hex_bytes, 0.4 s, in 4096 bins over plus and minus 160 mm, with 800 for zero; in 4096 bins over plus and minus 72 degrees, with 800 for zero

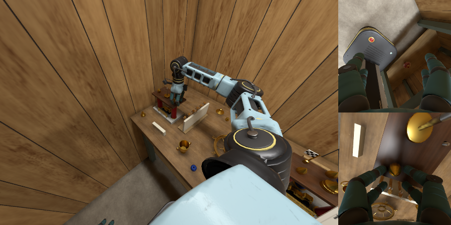R 48 440 538, 0 100 0, 42 0 91, 31, tips 19 -23 131, 19 24 131, -19 23 131, -19 -23 131. L -254 664 -56, 21 92 33, 4 -34 94, 112, tips 19 66 131, 19 -66 131, -19 -66 131, -19 66 131. Base. Head -42 45. Camera 1374, 0 71 71, 100 0 0

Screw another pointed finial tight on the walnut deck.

82888E7FC7F87FF423B9E800800800800800800800800800800800800800800800800800800000800800800800800800800800800800800800800800800800800
